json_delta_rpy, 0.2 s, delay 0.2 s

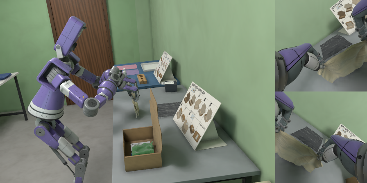R 551 -94 151, 17 1 -98, 98 2 17, 0, tips 17 40 125, 23 52 126, 8 48 126, -13 47 121. L 553 79 150, 17 1 -99, -99 -3 -17, 0, tips 16 -41 125, 23 -51 126, 8 -48 126, -13 -47 122. Base. Camera 492 -1744 779, 5 94 -33, 99 -8 -9

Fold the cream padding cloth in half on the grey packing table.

{}
